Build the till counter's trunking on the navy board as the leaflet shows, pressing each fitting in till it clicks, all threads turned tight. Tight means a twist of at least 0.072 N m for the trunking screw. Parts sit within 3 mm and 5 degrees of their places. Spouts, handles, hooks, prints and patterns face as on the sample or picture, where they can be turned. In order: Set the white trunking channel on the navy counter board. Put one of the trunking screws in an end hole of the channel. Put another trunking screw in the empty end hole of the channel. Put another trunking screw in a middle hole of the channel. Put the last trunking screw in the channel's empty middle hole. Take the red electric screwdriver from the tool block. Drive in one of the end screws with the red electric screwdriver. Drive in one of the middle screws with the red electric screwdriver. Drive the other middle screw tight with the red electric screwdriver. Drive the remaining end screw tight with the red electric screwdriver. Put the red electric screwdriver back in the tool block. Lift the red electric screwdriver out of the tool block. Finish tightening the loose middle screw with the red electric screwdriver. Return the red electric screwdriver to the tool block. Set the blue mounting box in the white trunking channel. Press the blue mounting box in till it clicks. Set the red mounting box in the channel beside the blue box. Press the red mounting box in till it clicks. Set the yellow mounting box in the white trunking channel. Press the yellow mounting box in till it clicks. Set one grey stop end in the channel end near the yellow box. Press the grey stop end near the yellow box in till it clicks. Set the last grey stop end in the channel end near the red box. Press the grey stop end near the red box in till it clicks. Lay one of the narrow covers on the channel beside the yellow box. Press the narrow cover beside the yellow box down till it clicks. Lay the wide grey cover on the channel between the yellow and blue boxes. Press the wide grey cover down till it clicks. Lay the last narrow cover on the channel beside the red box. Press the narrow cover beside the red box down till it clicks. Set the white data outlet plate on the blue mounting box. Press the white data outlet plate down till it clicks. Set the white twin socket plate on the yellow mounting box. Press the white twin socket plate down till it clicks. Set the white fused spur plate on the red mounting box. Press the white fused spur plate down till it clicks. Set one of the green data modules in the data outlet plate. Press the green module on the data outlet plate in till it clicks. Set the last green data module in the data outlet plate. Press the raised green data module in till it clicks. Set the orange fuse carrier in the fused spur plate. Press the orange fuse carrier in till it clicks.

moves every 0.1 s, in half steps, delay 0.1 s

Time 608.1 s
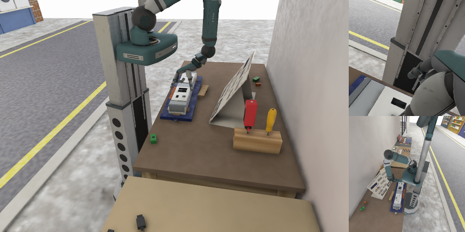C533 R501639540485591461403494522066t515492624i516601625m506544574e532506552

B453498545
B464499534
B479499519
hold
hold
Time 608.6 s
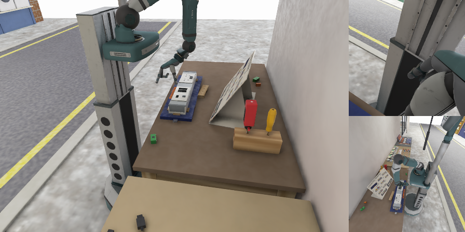C533 R482639555491591459401494509066t515492624i516601625m506544574e509506574

hold
hold
hold
hold
hold
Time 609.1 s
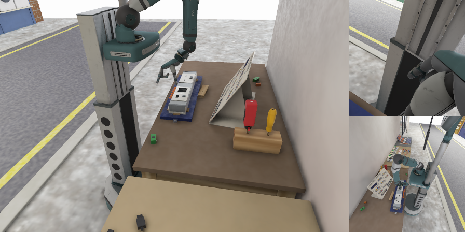C533 R483639555491591459401494509066t515492624i516601625m506544574e510506573

R505504488506504499500
R510506477512508496500
R519510463519512493500
R525514453523512488500
R526516450524512485500
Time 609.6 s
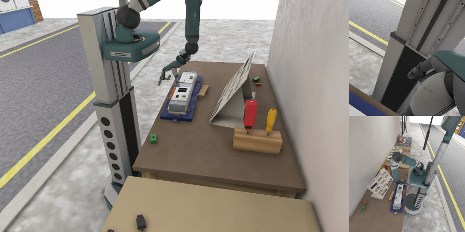C533 R486641549492595470401496516066t515492624i516601625m506544574e512506565

R521514453519510485500
R517512464516506487500
R516508474511502490500
R509504486506502495500
R503502496
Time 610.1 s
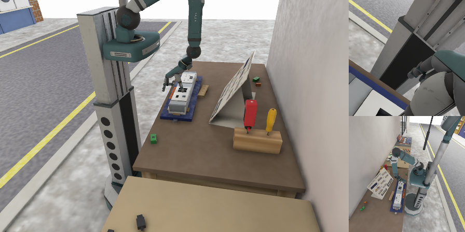C533 R492644539501599486403504522066t515492624i516601625m506544574e513504544

hold
hold
hold
hold
R500504500t500512500i500488500
R500508500
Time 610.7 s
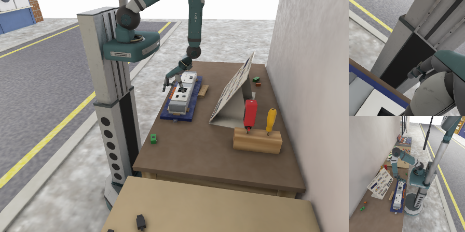C533 R492645539501599486403504522066t515492624i516601625m506544574e513504544

R500510500500500496500t500510500i500490500
R498508501501498493500t500499500i500501500
R498506501501498493500t500504500i500495500m500500499
R498506501500500491500t500504500i500497500m500500501
R498510501500500491500t500503500m500500501
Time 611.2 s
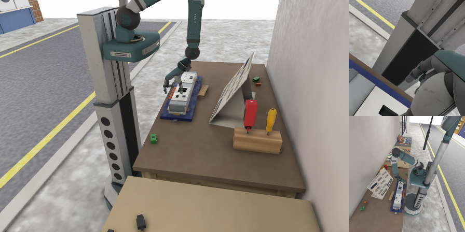C533 R492647539505599486403508521049t515503625i516589626m506544574e514505544

R498514501499500494500t500503500i500499500
R497518499t500502500i500497500m500500499
R500518500i500499500
R500516500t500502500i500498500
R500516500t500501500i500501500
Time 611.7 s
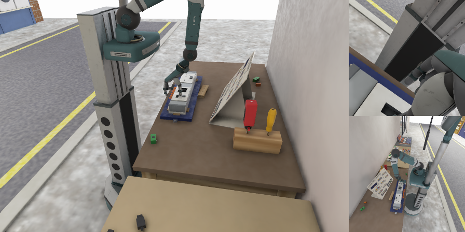C533 R492651539509598485403512522042t515508625i516584626m506544574e515508544

R499514498t500502500i500497500
R502520499t500507500i500493500m500500498
R504524498501500502500t500511500i500490499m500500497
R505526497t499503500i499504500m500500501
Rt499503500
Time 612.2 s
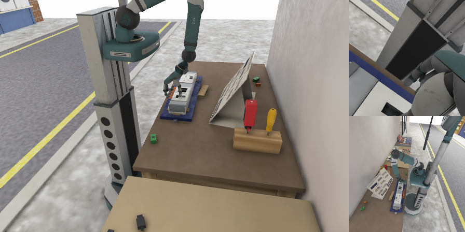C533 R491652540512598485404515522040t516506624i516578626m506544572e516509545

hold
Rt499505501
hold
R507518496t498506501
R507496496
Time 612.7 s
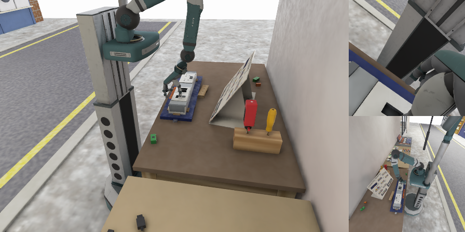C533 R491653540514598485404517522044t516505624i515585626m506544574e516509545

R506472495500502509500t498502501i500505499
R502454490496512505500t499497501i500505500
R499448485492522497500t501495500
R501462479488530495500t501496499
R504480478487534493500
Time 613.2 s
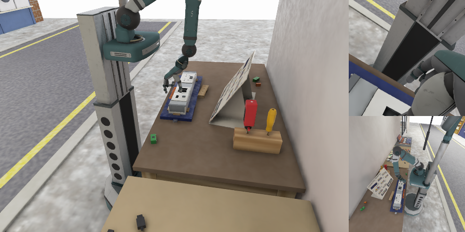C533 R492643537512597480407518532046t515506625i515590626m506544574e511501543

R505490479486534491500
R503490480486534491500
R503490480488532490500
R505490479489532492500
R503490480489534492500
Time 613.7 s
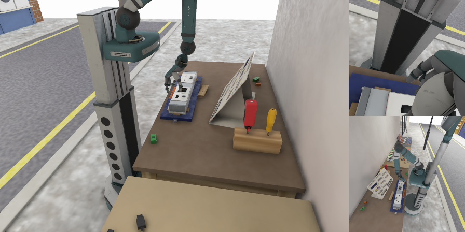C533 R493640531511593465423530556048t515504624i515590626m506544574e506496537

R503490480489534492500
R503490480489534492500
R505492479489534492500
R505492479489534492500
R505490479491534491500
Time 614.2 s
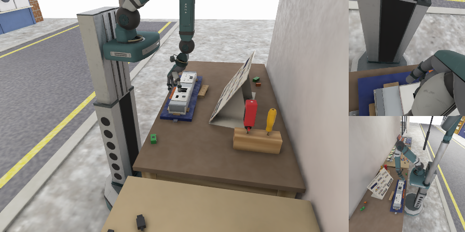C533 R494637524504588453447541574048t515504624i515590626m506544574e502492532

R504490478491534491500
R502490478492534493500
R501492479492536493500
R499492480492536493500
R498490479492534493500
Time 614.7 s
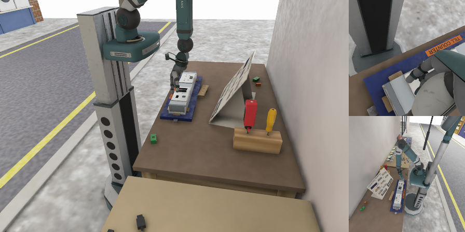C533 R494635518494584446476551583048t515504624i515590626m506544574e498489527

R497490477492534493500
R497492477492536493500
R498492479492536493500
R497490477495534494500
R497490477495534494500
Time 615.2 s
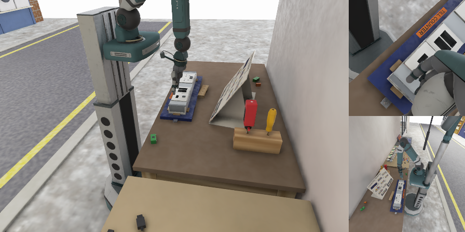C533 R493632512481581445507557582048t515504624i515590626m506544574e493486522

R497490477494536492500
R497490477494536492500
R497490477494534492500
R497492477494534492500
R496490475495536494500
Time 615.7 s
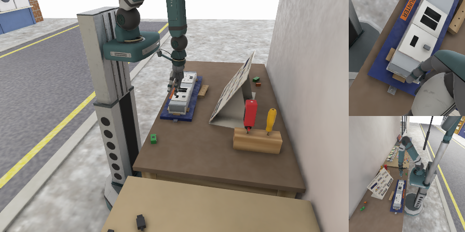C533 R491629505469580449537560571048t515504624i515590626m506544574e487484519

R496490475495536494500
R497490477495532494500
R496492479496530493500
R497494481496526493500
R497494486497518495500
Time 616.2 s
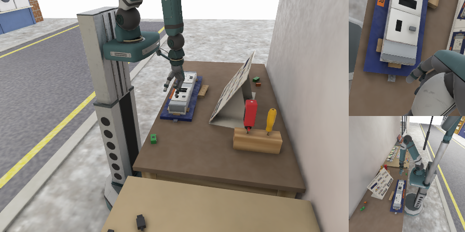C533 R490627499459580457560560553048t515504624i515590626m506544574e482482516

R498496492499510498500
hold
hold
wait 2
R502500499
hold
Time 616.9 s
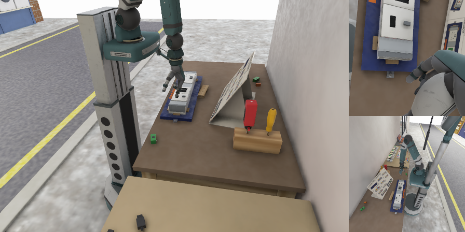C533 R490626498457580459564559549048t515504624i515590626m506544574e480481515

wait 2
Ri501501500m500500501
Rt500496501i503505500m499501512
Rt500490501i505510500m499514535
Rt500487499i506512499m499537546
Rt500489498i506509499m501557536
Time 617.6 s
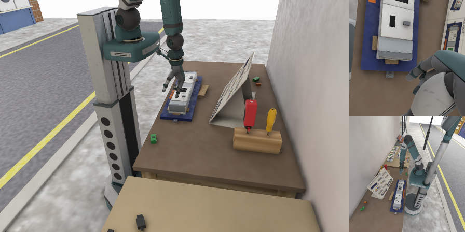C533 R490626498457580459564559549057t515499625i518596626m505545590e480481515

Ri504505499m501542517
Rm501527501
Rm501512499
hold
hold
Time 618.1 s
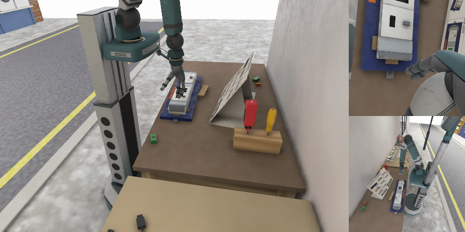C533 R490626498457580459564559549096t515488623i524605624m506603625e480481515

hold
B501500505
B504500518
B507500531
R503502501 B507500535
B504500524
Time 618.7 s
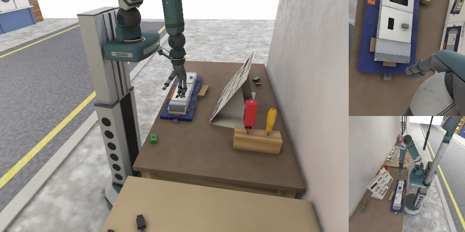C533 R493626500459580457562559551096t515488623i524605624m507606626e483481517

hold
hold
hold
hold
hold
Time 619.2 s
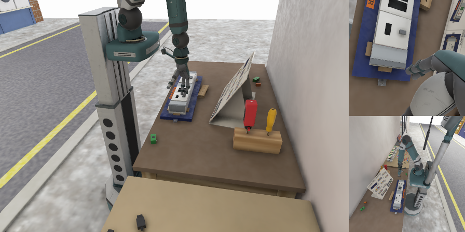C533 R497627503461580455560559554096t515488623i524605624m507606626e486481519

hold
hold
hold
R498504494499508498500t500504501i500498501m500498500
R495506489498516496500t500516502i500488501m500488500
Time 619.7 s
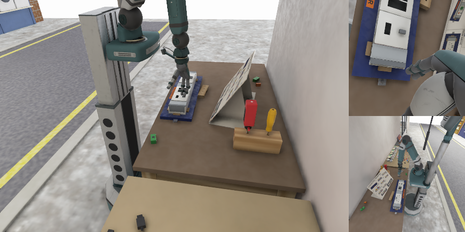C533 R497627503461580455560559554096t515488623i524605624m507606626e486481519

R490510482498526494500t500515501
R491512478497532493500t500507500i500489500m500489500
R490512476496534491500t500502500i500497500m500496500
R487512475496534491500t500501500i500497500m500496500
R487514475496534491500t500505500i501500500m500499500
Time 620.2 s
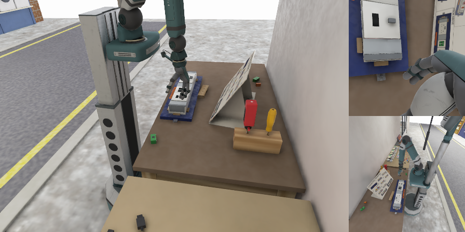C533 R495629498456582463574556536075t515502625i523591626m507593626e485483514

R487514475496534491500t500501500i500499500m500498500
R487514475496534491500t500503500i500499500m500498500
R487514475496534491500t500499500i500501500m500500499
R487512475496534491500t500504500i500499500m500499500
R487512475496534491500t500499500
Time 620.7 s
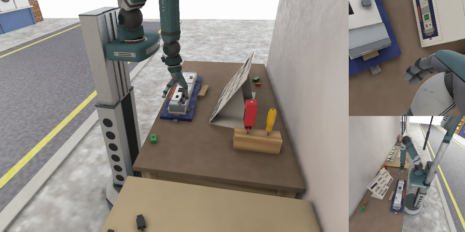C533 R491633492453585476586550509070t515505625i524590626m506590625e484486507

R486514476496534491500i500499500
R485514474498534490500
R485514474498534490500
R487512473495534489500
R486512476495534489500
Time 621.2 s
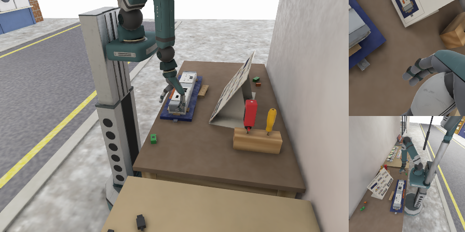C533 R488637486455588489588542479070t515504625i524589626m506590626e481490500

R484514476495534489500
R481514475495534489500
R479514476497532488500
R478512479497534488500
R476512480497534488500
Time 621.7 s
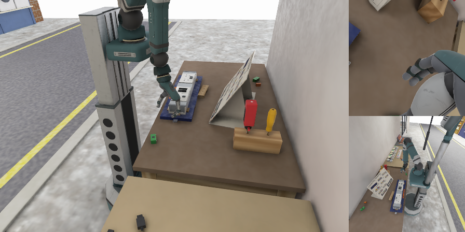C533 R484641480463593499581532450070t515504625i524589626m506589626e478494492

R476514480495532489500
R476514480495532489500
R474514480495534487500
R473514481495534487500
R474514480495532487500
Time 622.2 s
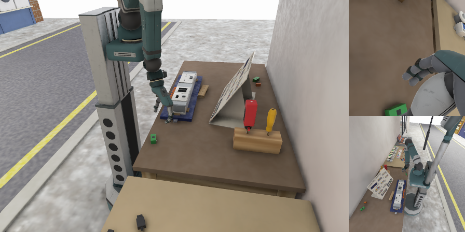C533 R478645475475597506564521426070t515504625i524589626m506589626e473499485

R474514480495532487500
R474514480496532486500
R473514481496532486500
R473514481495532487500
R473514481494532485500
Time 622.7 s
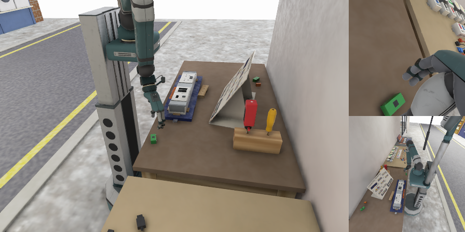C533 R472649470489599508541512409070t515504625i524589626m506589626e467506478

R473514481494532485500
R473514481494532485500
R475514482495528487500
R479512485495524487500
R482510488494520490500
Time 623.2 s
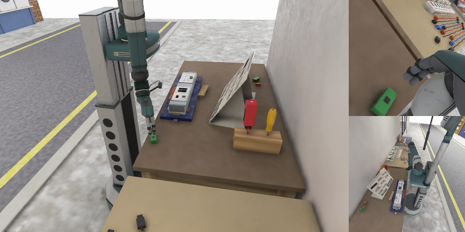C533 R466653465505600504514503401070t515504625i524589626m506589626e460513472

R486508493497514493500
hold
R497500499
hold
hold
R511516500498496501500
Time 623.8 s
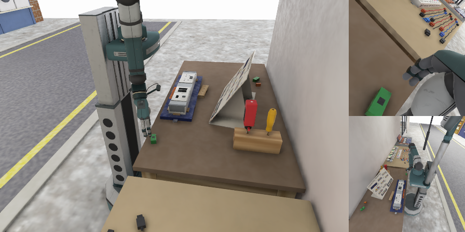C533 R464654463510599501503500400070t515504625i524589626m506589626e457516470

R520532500498490501500
R522542500499490503500
R517546499501492502500
R510540502
R503530503
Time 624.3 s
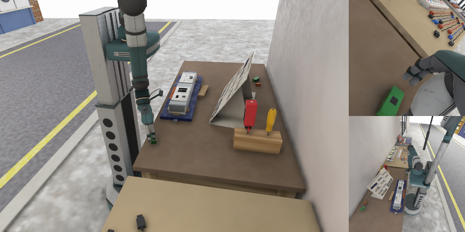C533 R467662463509600501509500400070t515504625i524589626m506589626e461525467

R500516500
hold
R500500500
hold
Rt500504500i500497500m500495500
hold
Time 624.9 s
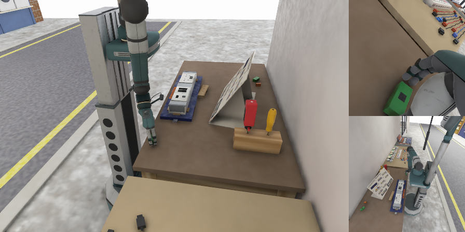C533 R468666463509600501510500400070t515504625i524589626m506589626e462530466

Ri500497500m500495500
Rt500504500i500497500m500495500
Ri500496500m500495500
Rt500503500i500496500m500495500
Rt500504500i500496500m500494500
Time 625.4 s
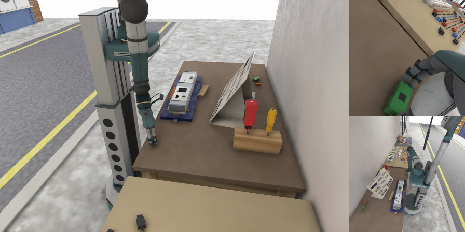C533 R468666463509600501510500400058t515510625i524584626m506582626e462530466

Ri500496500m500494500
Rt500504500i500496500m500494500
Rt500499500i500495500m500497500
Ri500495500m500500499
Ri500494500
